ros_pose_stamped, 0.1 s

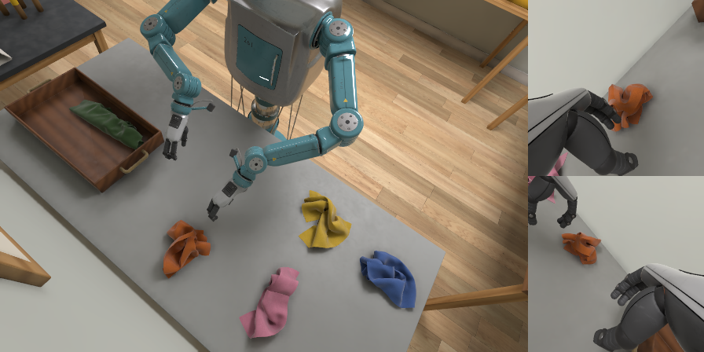R 571 5 930, 13 4 -99, 96 26 14, 52, tips 15 13 125, 21 81 125, 4 80 126. L 631 249 890, 14 -1 -99, -99 8 -14, 51, tips 15 -14 124, 21 -80 125, 4 -81 125. Base. Camera 895 492 1792, -44 -20 -87, -59 80 12
right_pose: {position: {x: 0.5707, y: 0.0045, z: 0.9304}, orientation: {x: 0.606, y: 0.793, z: 0.054, w: 0.042}}
right_gripper: {position: 0.0523}
right_thumb: {thumb_x: 0.0152, thumb_y: 0.0133, thumb_z: 0.1246}
right_index: {index_x: 0.0213, index_y: 0.0807, index_z: 0.1253}
right_middle: {middle_x: 0.0036, middle_y: 0.0804, middle_z: 0.1257}
left_pose: {position: {x: 0.6306, y: 0.2485, z: 0.8905}, orientation: {x: -0.674, y: 0.735, z: -0.052, w: 0.048}}
left_gripper: {position: 0.0514}
left_thumb: {thumb_x: 0.0151, thumb_y: -0.0137, thumb_z: 0.1242}
left_index: {index_x: 0.0211, index_y: -0.0797, index_z: 0.1252}
left_middle: {middle_x: 0.0042, middle_y: -0.0805, middle_z: 0.1250}
base: {forward: 0.0000, left: 0.0000, turn_left: 0.000}

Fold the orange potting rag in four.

right_pose: {position: {x: 0.5707, y: 0.0044, z: 0.9304}, orientation: {x: 0.606, y: 0.793, z: 0.054, w: 0.041}}
right_gripper: {position: 0.0524}
right_thumb: {thumb_x: 0.0155, thumb_y: 0.0134, thumb_z: 0.1247}
right_index: {index_x: 0.0213, index_y: 0.0809, index_z: 0.1253}
right_middle: {middle_x: 0.0036, middle_y: 0.0803, middle_z: 0.1257}
left_pose: {position: {x: 0.6543, y: 0.2395, z: 0.8906}, orientation: {x: -0.673, y: 0.734, z: -0.067, w: 0.064}}
left_gripper: {position: 0.0421}
left_thumb: {thumb_x: 0.0151, thumb_y: -0.0185, thumb_z: 0.1242}
left_index: {index_x: 0.0211, index_y: -0.0750, index_z: 0.1252}
left_middle: {middle_x: 0.0042, middle_y: -0.0757, middle_z: 0.1250}
base: {forward: -0.0001, left: 0.0002, turn_left: 0.000}
